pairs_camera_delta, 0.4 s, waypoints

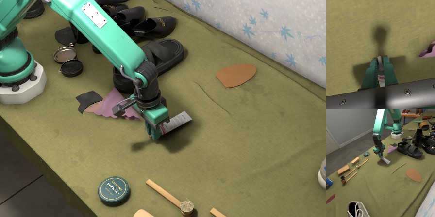R -27 67 1381, 9 69 72, -61 -54 59, 13. Camera 1065, -9 -69 -72

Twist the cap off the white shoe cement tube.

position x=+0 y=-48 z=-64 rotation rx=+1.0 ry=+25.8 rz=+18.4 grip=-13
